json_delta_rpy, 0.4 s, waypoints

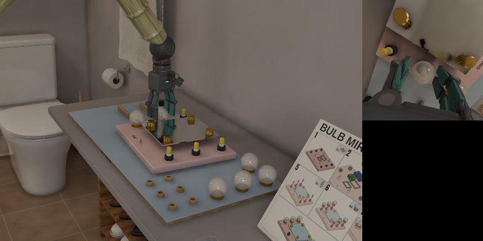R 800 -201 76, 0 -1 -100, -100 0 0, 62. Camera -125 -1363 652, 61 70 -38, 76 -65 4

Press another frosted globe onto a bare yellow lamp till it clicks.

{"arm": {"position": {"x": -2.8, "y": -15.4, "z": 28.6}, "rotation": {"roll": 0.0, "pitch": 0.0, "yaw": -0.3}, "grip": 0.59}}
